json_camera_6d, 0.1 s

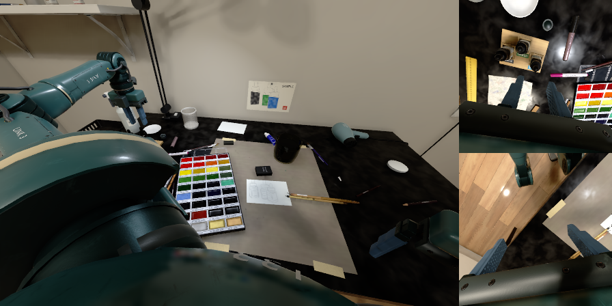R 298 196 232, 0 75 66, -70 -47 54, 110. L -372 -130 625, 1 75 66, 99 9 -11, 42. Base. Head 46 41. Camera 476, 0 -75 -66
{"right": {"position": [0.298, 0.196, 0.232], "rotation": [-0.717, 0.461, -0.523, -0.697, -0.474, 0.538], "gripper": 0.110}, "left": {"position": [-0.372, -0.130, 0.625], "rotation": [0.136, -0.655, 0.744, 0.991, 0.086, -0.105], "gripper": 0.042}, "base": [0.000, 0.000, 0.000], "head": [0.800, 0.722]}

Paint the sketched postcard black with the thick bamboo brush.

{"right": {"position": [0.298, 0.196, 0.232], "rotation": [-0.717, 0.461, -0.523, -0.697, -0.474, 0.538], "gripper": 0.110}, "left": {"position": [-0.372, -0.130, 0.625], "rotation": [0.136, -0.655, 0.743, 0.991, 0.086, -0.105], "gripper": 0.042}, "base": [0.007, -0.013, 0.023], "head": [0.799, 0.722]}
